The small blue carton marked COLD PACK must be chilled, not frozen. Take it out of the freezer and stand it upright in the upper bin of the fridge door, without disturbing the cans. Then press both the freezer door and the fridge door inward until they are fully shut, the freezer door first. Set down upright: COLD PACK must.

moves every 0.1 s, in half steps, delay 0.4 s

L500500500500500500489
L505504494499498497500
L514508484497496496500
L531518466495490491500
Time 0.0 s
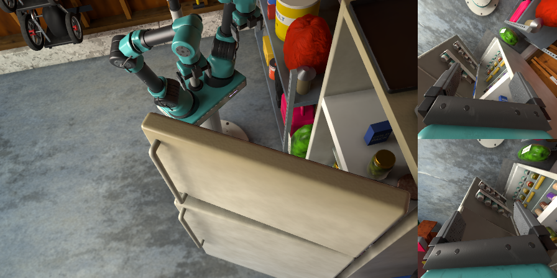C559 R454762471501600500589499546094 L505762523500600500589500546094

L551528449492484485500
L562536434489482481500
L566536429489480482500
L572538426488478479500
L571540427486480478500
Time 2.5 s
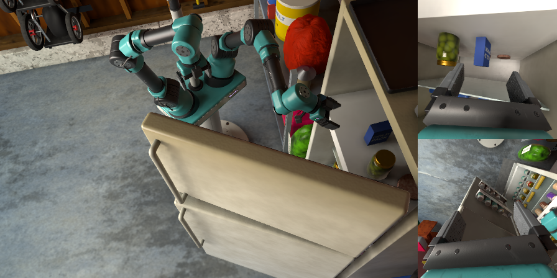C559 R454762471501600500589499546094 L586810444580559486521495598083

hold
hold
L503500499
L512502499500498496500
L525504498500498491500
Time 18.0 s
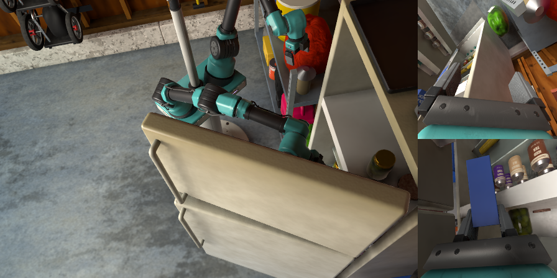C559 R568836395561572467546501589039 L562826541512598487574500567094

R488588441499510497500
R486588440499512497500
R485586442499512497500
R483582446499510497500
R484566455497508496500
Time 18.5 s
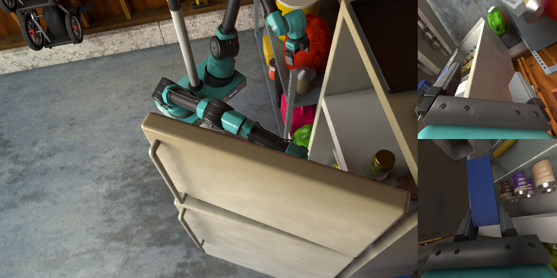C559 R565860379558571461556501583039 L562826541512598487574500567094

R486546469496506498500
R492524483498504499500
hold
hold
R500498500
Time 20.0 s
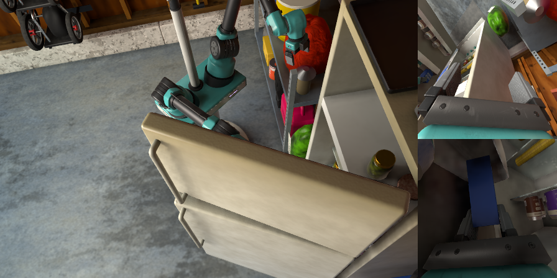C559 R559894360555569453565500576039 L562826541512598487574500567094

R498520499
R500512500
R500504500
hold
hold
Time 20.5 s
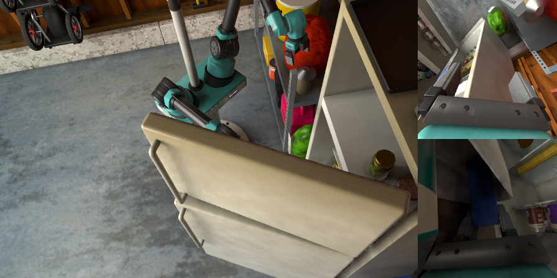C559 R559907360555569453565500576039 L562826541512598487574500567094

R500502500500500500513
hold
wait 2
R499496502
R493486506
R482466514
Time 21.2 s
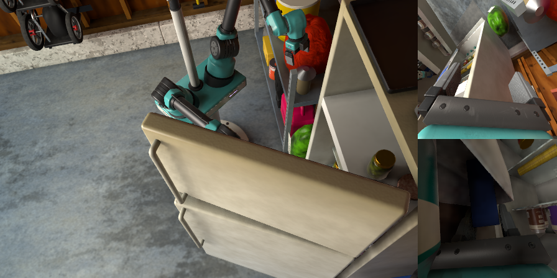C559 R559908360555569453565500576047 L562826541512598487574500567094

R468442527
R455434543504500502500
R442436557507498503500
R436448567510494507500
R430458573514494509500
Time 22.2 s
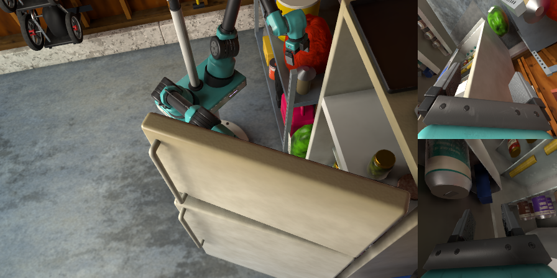C559 R542889377554574459563498578052 L562826541512598487574500567094

R410480564511494501500
R411482558509494500497
R407480556506494496500
R409482552504496495497
R406482551504498497500
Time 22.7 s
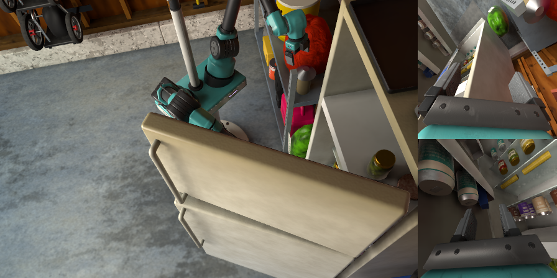C559 R520882396553579471558491581046 L562826541512598487574500567094

R406482544502500496497
R405482542500500496500
R404482541500500496497
R401480537500502496500
R402480536499502497497
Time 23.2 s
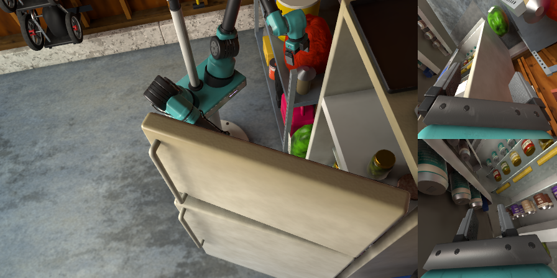C559 R495877411557579476554486583040 L562826541512598487574500567094

R401480533497502496500
R401480529497502496497
R399476523498502495500
R398474514496502494497
R397468503494500493500
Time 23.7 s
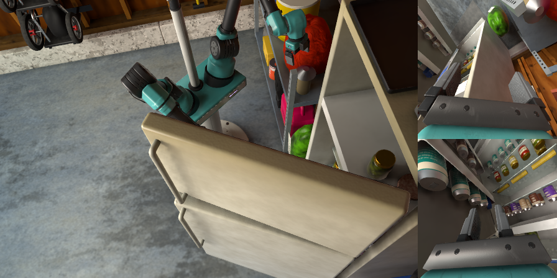C559 R468872422559576474555484582031 L562826541512598487574500567094

R403464490494498493497
R403458477493498492500
R411454467493498492497
R416448458492496489500
R424442449490496489497
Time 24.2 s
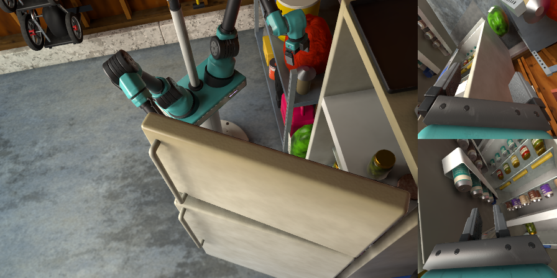C559 R441865427563572470556485582025 L562826541512598487574500567094

R435438441488496488500
R445434433486494487497
R454434428485494489500
R466430422485496489497
R479430417486496487500
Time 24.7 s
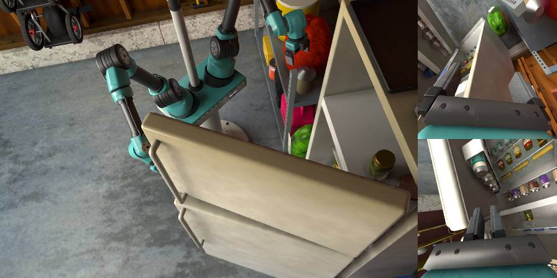C559 R417852418569564467552487584016 L562826541512598487574500567094

R495432416486496487497
R514434414486496487500
R531438415486496487497
R543442417486496487500
R554444423488498488500
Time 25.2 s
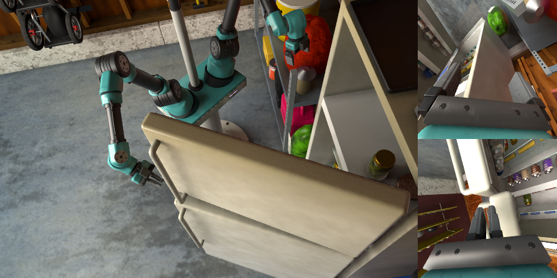C559 R406833398578551463547492588009 L562826541512598487574500567094

R559448430490498489500
R550458444492498489500
R538474462493500492500
R523486480
R510494493
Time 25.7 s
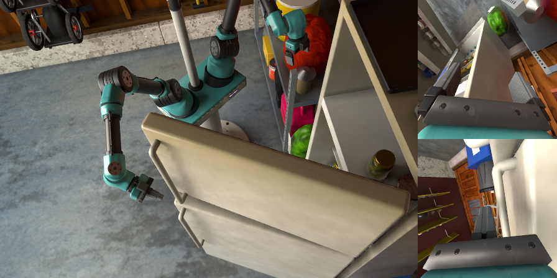C559 R414816376584538461542498591000 L562826541512598487574500567094

hold
R500500500
hold
R506502505
R516504514
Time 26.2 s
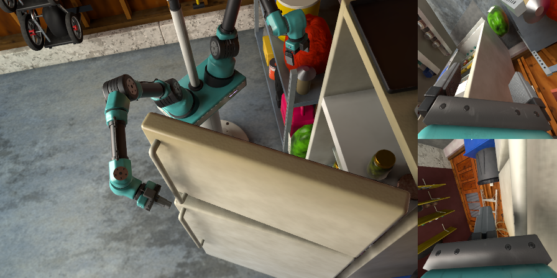C559 R423809367586532460542500591000 L562826541512598487574500567094

R524504524
R529504533
R531500543
R530500554
R536496574
R542498590
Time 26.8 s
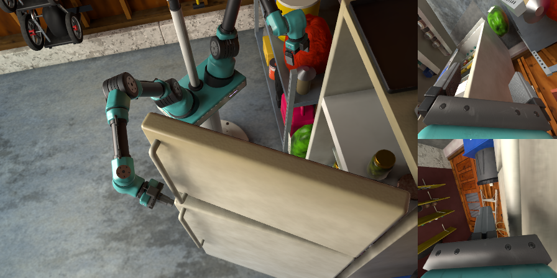C559 R426810370586531460542500591000 L562826541512598487574500567094

R547496597
R553498600
R554500596
R559500596500502500500
R561500591
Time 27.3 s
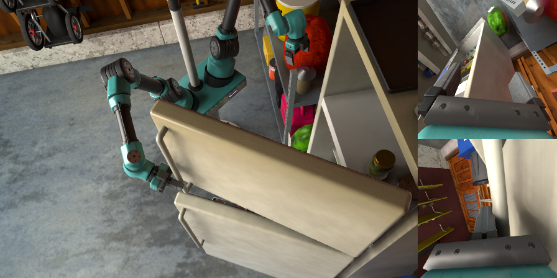C559 R435810387586531460542500591000 L562826541512598487574500567094

R565498588500502500500
R568500587499502497500
R571500584499502497500
R573500580500504500500
R575498579500504500500
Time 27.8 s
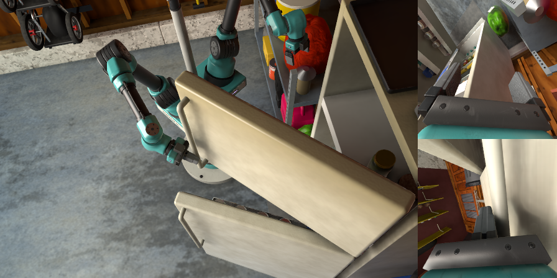C559 R450810413586531459543500590000 L562826541512598487574500567094

R577500576498504499500
R582500574498504499500
R585500568500504500500
R587500565502506501500
R589498564502506501500
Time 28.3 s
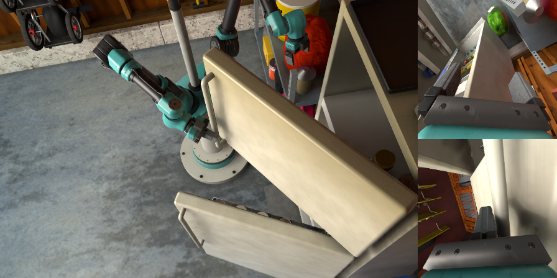C559 R470810436584530455547500588000 L562826541512598487574500567094

R593498561500506500500
R593498557500506500500
R596500554501506503500
R596500549501508503500
R600500547500508500500
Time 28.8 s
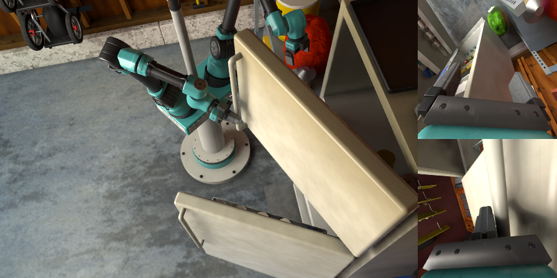C559 R493810455582530451552500586000 L562826541512598487574500567094

R600500542498508499500
R599502538500508500500
R593502532500508500500
R579502526498506499500
R569502521499504497500
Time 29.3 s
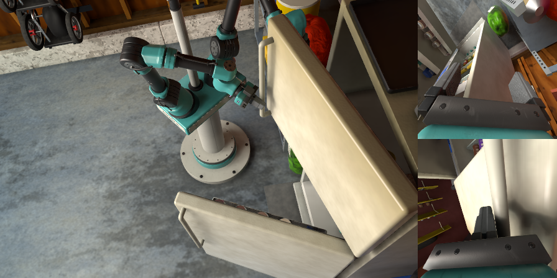C559 R519810469577532445558500582000 L562826541512598487574500567094

R567502518499504497500
R560502517498504499500
R552502516500504500500
R540500514500504500500
R529500509
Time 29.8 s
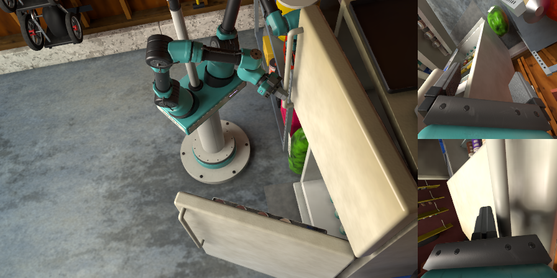C559 R543810477574531440563500577000 L562826541512598487574500567094

R517500506
hold
R502500501
hold
hold
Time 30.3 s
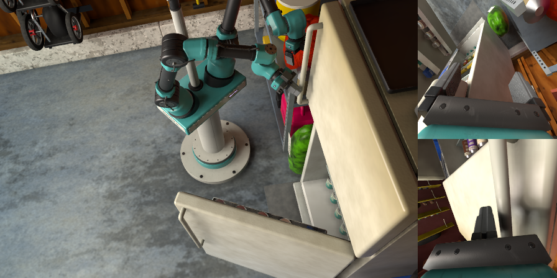C559 R555810481571531437566500575000 L562826541512598487574500567094

R503500504
R506500507
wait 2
R496500494 L500500500
R483500479
R459502456
R440506439500496500500 L500500500
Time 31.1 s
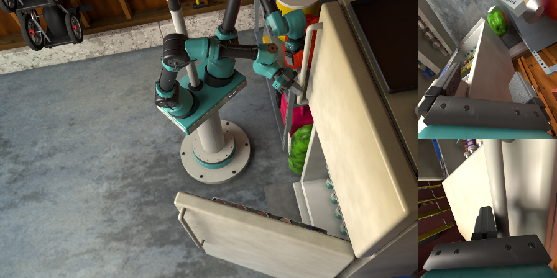C559 R556811481571531437566500575000 L562826541512598487574500567094

R428510428501494503500
R424512427501494503500
R422512426501494503500
R424512427501494503500
R421512428501494503500
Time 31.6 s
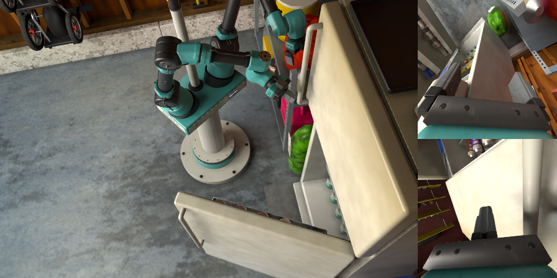C559 R547811471573531439564500576000 L562826541512598487574500567094

R421512428499494502500
R419512427500496500500
R421514428501496503500
R422512430501494503500
R420512430501494503500
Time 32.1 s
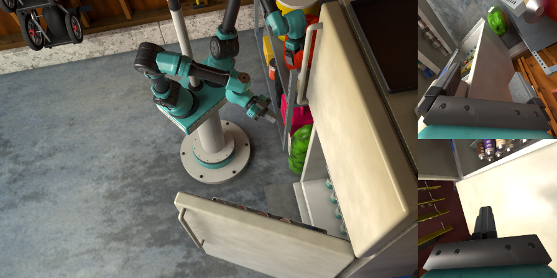C559 R526815451576533443560501580000 L562826541512598487574500567094

R420512430501496503500
R420512430501496503500
R419512431501496503500
R418514431501496503500
R416514430502496505500
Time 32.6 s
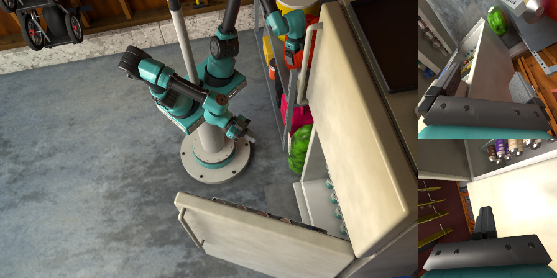C559 R504818431578534447555502583000 L562826541512598487574500567094

R417512432502496505500
R417510432502496505500
R417512432502496505500
R419510433502496505500
R417512432502496505500
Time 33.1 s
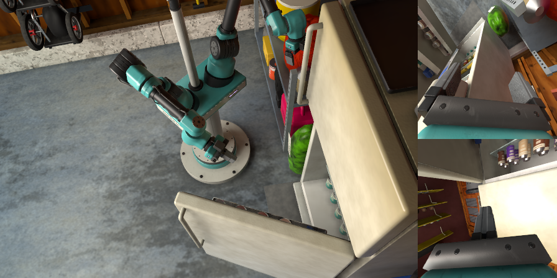C559 R481821413579537451551503586000 L562826541512598487574500567094

R417512432501496507500
R417514432501496507500
R418516431502498505500
R422520430502498505500
R424530427502496505500
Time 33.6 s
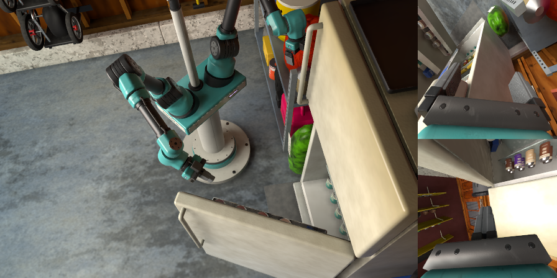C559 R458824394579542455547504588000 L562826541512598487574500567094

R429538429
R435546427499498502500
R439552427500498500500
R445562433502496501500
R450572441502496501500
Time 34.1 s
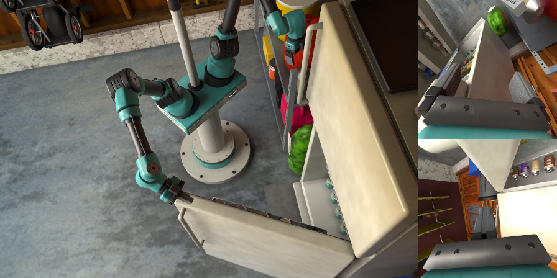C559 R437830375578547459544505590000 L562826541512598487574500567094

R461588460503496499500
R471598477503494499500
R484600492504492500500
R495594502504494500500
R499572506503496499500
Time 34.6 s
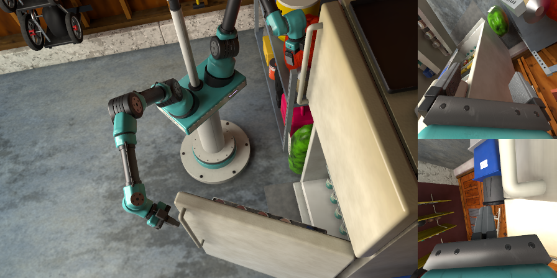C559 R421847358579548462541504591000 L562826541512598487574500567094

R500544504503496499500
R501520503
R502506501
hold
hold
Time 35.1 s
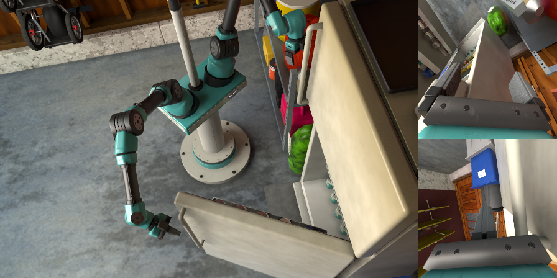C559 R418870356582548469536501593000 L562826541512598487574500567094

R511502510
R519506520
R524506529
R524506538
R525504549501500503500
R523502559
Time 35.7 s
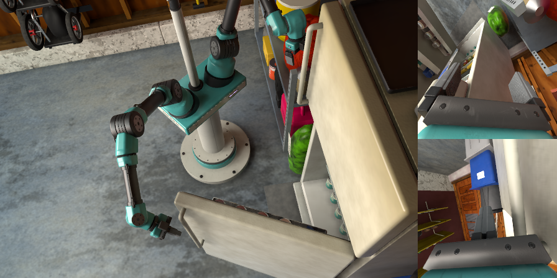C559 R419872357582549470535500594000 L562826541512598487574500567094

R530500578502498505500
R532500592503498508500
R538500597503498508500
R543502597503500508500
R547502597503500508500
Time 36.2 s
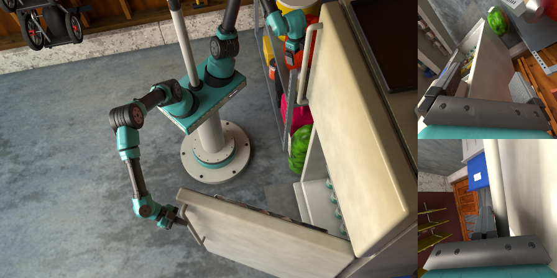C559 R426873369581550470535500594000 L562826541512598487574500567094

R548502595505500509500
R549502594504500511500
R552502591504502511500
R557504591506502511500
R560504590506502511500
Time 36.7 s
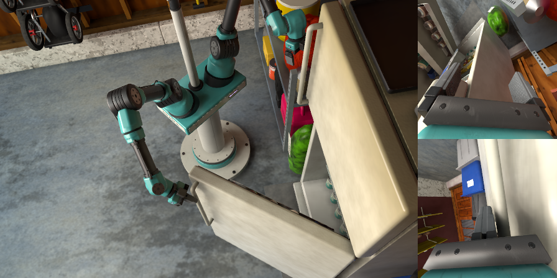C559 R437874395578556471535500594000 L562826541512598487574500567094

R563502587506504511500
R567502584504504511500
R568502581505504509500
R569502579505506509500
R573502576503506508500
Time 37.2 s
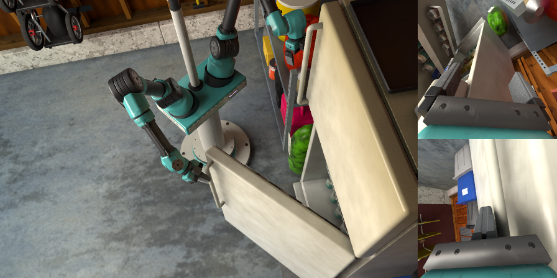C559 R451875420571565472536500593000 L562826541512598487574500567094

R576502573504506506500
R579500568503508504500
R582500565501508503500
R586500562498510499500
R587498559497510496500
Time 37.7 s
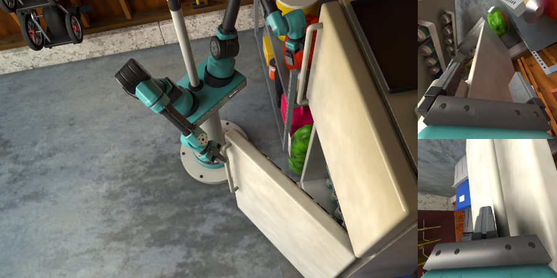C559 R470875442563572471542500591000 L562826541512598487574500567094

R591496556498510495500
R593498552498510495500
R595498547494510493500
R597498543495510491500
R600496540495508491500
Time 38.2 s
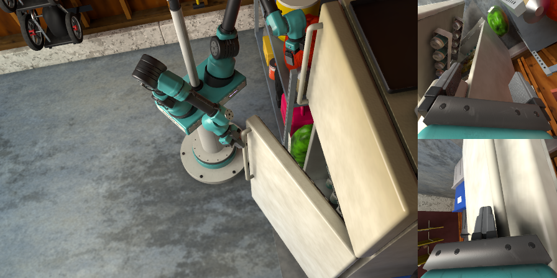C559 R496875461560572465551500586000 L562826541512598487574500567094

R598496537494508493500
R591498532494508493500
R583500526494508493500
R572500521494506493500
R564500519496504494500
